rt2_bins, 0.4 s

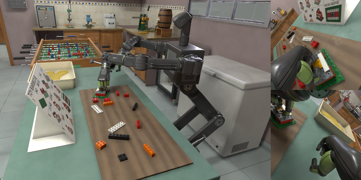R 486 -176 86, 1 -1 -100, 100 5 0, 15, tips 17 26 106, 17 68 108, 7 44 74, -10 40 66, -21 39 59. L 585 42 44, -1 0 -100, -28 -96 0, 8, tips 18 -30 107, 18 -62 108, 6 -45 63, -11 -43 56, -22 -42 51. Base. Camera 606 1221 581, -19 -89 -42, -98 19 4

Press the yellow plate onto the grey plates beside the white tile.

0 128 128 128 128 128 128 216 128 128 128 128 128 128 128 128 128 128 128 128 128 128 128 128 128 128 128 128 128 218 127 140 132 126 116 132 128 128 128 128 128 128 128 128 128 128 128 128
